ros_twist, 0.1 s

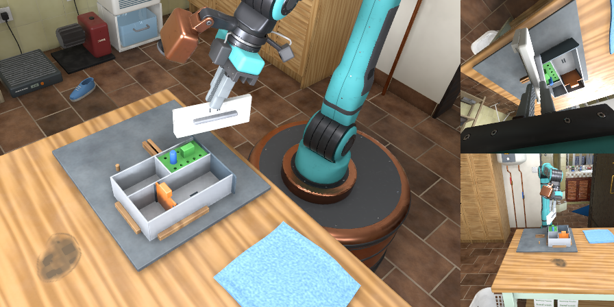R 578 113 167, 39 -7 -92, 17 98 0, 11. Camera 920 652 659, -42 -58 -70, -84 53 6

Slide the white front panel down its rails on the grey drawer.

twist: {linear: {x: 0.021, y: 0.031, z: 0.016}, angular: {x: -0.08, y: -0.05, z: 1.13}}
gripper: {position: 0.000}
